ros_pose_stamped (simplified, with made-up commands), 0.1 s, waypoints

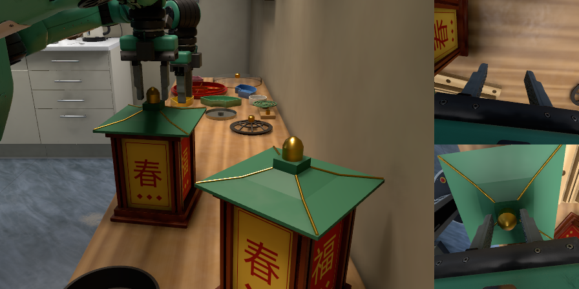R 453 133 273, 0 0 -100, 99 -10 0, 42. L 507 339 218, 0 0 -100, 18 98 0, 60. Base. Camera 582 -688 472, 1 93 -36, 100 -1 0
right_pose: {position: {x: 0.4527, y: 0.1333, z: 0.2730}, orientation: {x: 0.742, y: 0.670, z: -0.001, w: 0.000}}
right_gripper: {position: 0.0423}
left_pose: {position: {x: 0.5074, y: 0.3392, z: 0.2183}, orientation: {x: 0.092, y: 0.996, z: 0.000, w: 0.002}}
left_gripper: {position: 0.0596}
base: {forward: 0.0000, left: 0.0000, turn_left: 0.000}

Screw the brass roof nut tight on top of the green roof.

right_pose: {position: {x: 0.4527, y: 0.1332, z: 0.2728}, orientation: {x: 0.483, y: 0.876, z: -0.002, w: -0.002}}
left_pose: {position: {x: 0.5075, y: 0.3390, z: 0.2186}, orientation: {x: 0.093, y: 0.996, z: 0.000, w: 0.004}}
base: {forward: -0.0003, left: 0.0001, turn_left: 0.000}
